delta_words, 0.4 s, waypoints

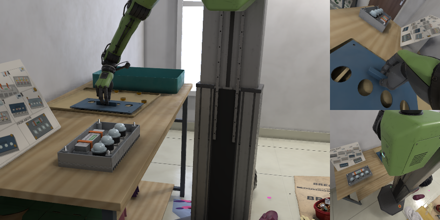R -265 424 1545, 0 100 0, -28 0 -96, 8, tips 15 34 124, 25 57 126, 7 57 125, -10 38 58. Base. Camera 461, 0 28 96, 100 -2 0

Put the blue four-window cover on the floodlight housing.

R left 10 up 29 near 1 tipnear 1 ccw 2 tipright 3 close 8t503525490i497486494m499488494r500500500 B500500500
